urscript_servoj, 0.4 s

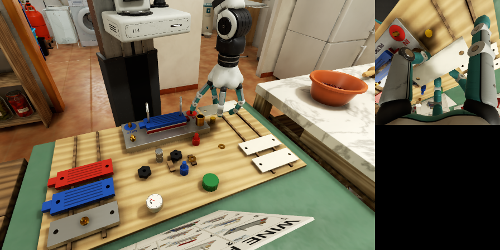R joints -6 37 111 0 31 20, 556 51 125, 2 0 -100, 97 -25 2, 56, tips 0 -36 146, 100 -33 140, 21 29 146, -20 29 146, -90 -29 145. Torso joints 755. Base. Camera 914 -367 481, -61 48 -63, 60 80 3
servoj([-0.1019, 0.6493, 1.9319, -0.0037, 0.5432, 0.3535])
rq_move(165)
set_thumb([0.000, -0.036, 0.146])
set_index([0.100, -0.033, 0.140])
set_middle([0.021, 0.029, 0.146])
set_ring([-0.020, 0.029, 0.146])
set_little([-0.090, -0.029, 0.145])
set_torso([0.755])
set_base([0.000, 0.000, 0.0000])

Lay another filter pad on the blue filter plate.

servoj([0.0533, 0.4631, 2.1260, -0.0071, 0.5396, 0.2019])
rq_move(189)
set_thumb([0.000, -0.027, 0.143])
set_index([0.100, -0.032, 0.140])
set_middle([0.018, 0.024, 0.144])
set_ring([-0.017, 0.023, 0.144])
